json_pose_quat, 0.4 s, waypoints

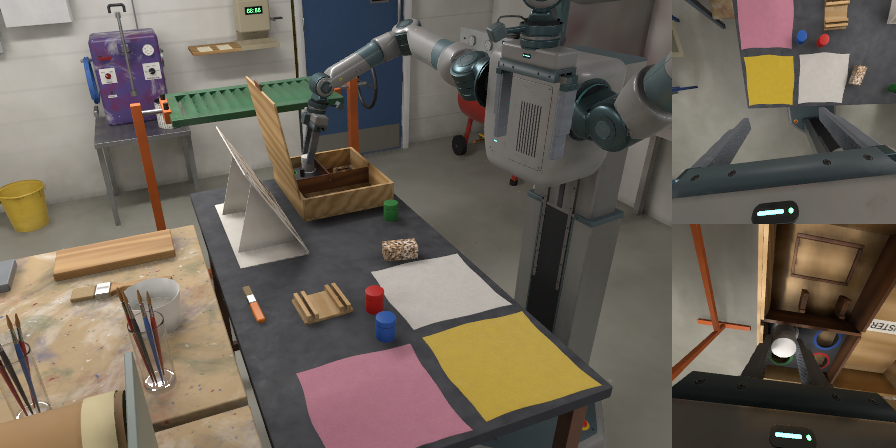R 387 -718 81, 25 -3 -97, 10 99 0, 42. L 370 272 441, 0 0 -100, 0 -100 0, 128. Base. Camera 1091 976 791, -38 -80 -47, -89 45 -4
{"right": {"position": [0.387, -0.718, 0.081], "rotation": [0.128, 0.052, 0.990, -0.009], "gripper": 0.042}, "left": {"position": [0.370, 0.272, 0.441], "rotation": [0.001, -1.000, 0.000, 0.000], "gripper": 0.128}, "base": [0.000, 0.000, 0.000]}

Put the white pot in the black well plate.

{"right": {"position": [0.389, -0.716, 0.081], "gripper": 0.032}, "left": {"rotation": [0.000, -1.000, 0.000, 0.000]}}
